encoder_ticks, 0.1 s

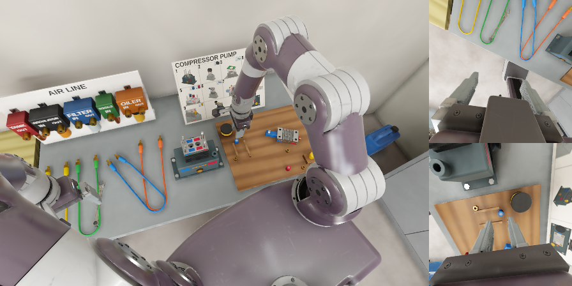R joints 8 48 31 87 0 14 97, 433 -241 108, -1 0 -100, 96 -26 -1, 33. L joints 24 14 16 119 0 31 -24, 352 316 322, 0 0 -100, 0 -100 0, 94. Torso joints 861. Base. Camera 63 97 906, 41 -25 -88, -52 -85 0
2140,2592,2402,3043,2052,2211,3150,33,2318,2207,2225,3405,2050,2403,1777,94,861,0,0,2048

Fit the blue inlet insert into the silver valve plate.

2149,2630,2406,3015,2039,2192,3155,33,2318,2207,2225,3405,2049,2403,1777,94,861,0,0,2048
